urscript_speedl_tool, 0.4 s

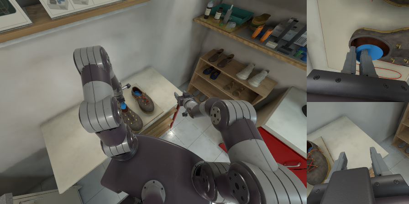R 187 629 469, -17 46 87, 98 1 19, 56. L -242 690 444, -12 98 18, 54 21 -82, 14. Base. Camera 1743, 0 84 54, 100 0 0

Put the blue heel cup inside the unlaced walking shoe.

speedl(in_tool([0.000, 0.000, -0.001, 0.00, 0.00, 0.00]), a=5) # right
rq_move(103) # right
speedl(in_tool([-0.013, 0.025, -0.007, 0.01, -0.03, -0.21]), a=5) # left
rq_move(224) # left
set_base([0.000, 0.000, 0.000])
